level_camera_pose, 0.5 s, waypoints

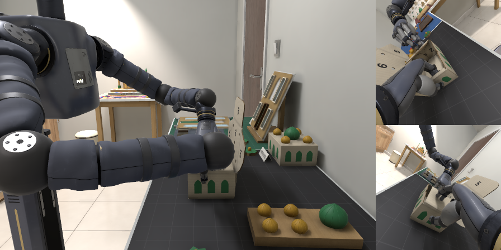R 35 286 675, 1 86 51, 1 -51 86, 56, tips 15 12 125, 24 84 125, 6 82 125, -10 40 64, -21 39 59. L 43 335 839, 3 100 -3, 7 3 100, 3, tips 16 -38 123, 23 -57 123, 7 -56 122, -10 -44 55, -22 -41 51. Base. Camera 378, 0 24 97, 100 2 0
R509571419501586551501449586056t500500500i500500500m500500500r500500500l500500500 L511584460503600497507503600003t500500500i500500500m500500500r500500500l500500500 B500500500

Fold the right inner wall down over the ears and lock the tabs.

R509575422500588547501453588042t501513498i499494500m500496500r500501499l500501498 L510588460500600497507503600000t505465481i498512495m498512494r500500501l501500499
